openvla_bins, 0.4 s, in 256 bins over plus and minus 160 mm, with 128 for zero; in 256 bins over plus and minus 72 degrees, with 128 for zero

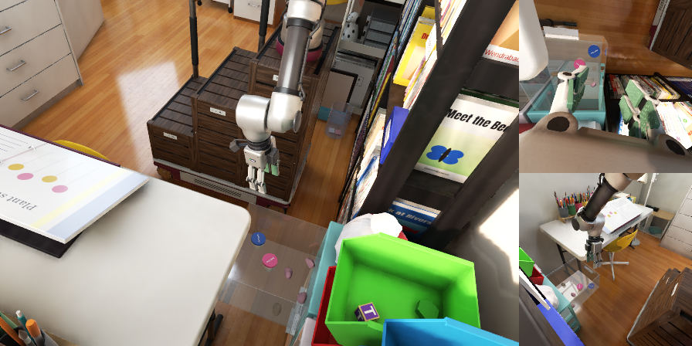R 15 15 1013, 11 65 76, 51 -69 52, 64. Camera 1492, 9 -68 -73

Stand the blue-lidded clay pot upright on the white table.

157 182 140 134 74 82 147
